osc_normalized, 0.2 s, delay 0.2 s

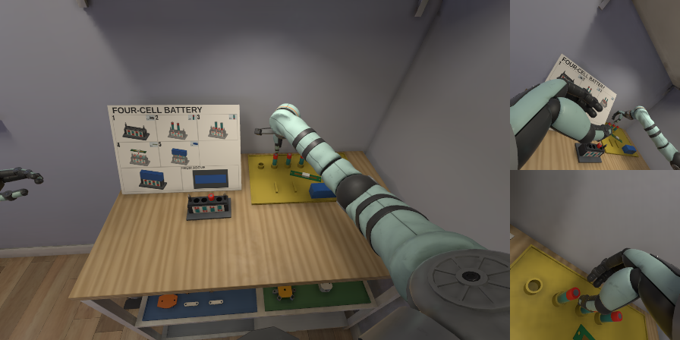R 645 -409 107, 0 0 -100, 81 -58 0, 23, tips 13 22 104, 18 57 106, 4 57 105. L 539 223 291, -34 -94 0, -94 34 0, 23, tips 13 -22 105, 18 -57 105, 4 -57 105. Base. Head -26 40. Camera 109 -37 609, 64 -33 -69, -44 -90 3

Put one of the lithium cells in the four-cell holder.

[-0.004, 0.001, -0.003, 0.000, 0.000, 0.000, 0.43, 0.000, 0.000, 0.000, 0.000, 0.000, 0.000, 0.000, 0.000, 0.000, 0.000, 0.000, 0.000, 0.000, 0.000, 0.000, 0.44, 0.000, 0.000, 0.000, 0.000, 0.000, 0.000, 0.000, 0.000, 0.000, 0.000, 0.000, 0.000, 0.000, 0.000]
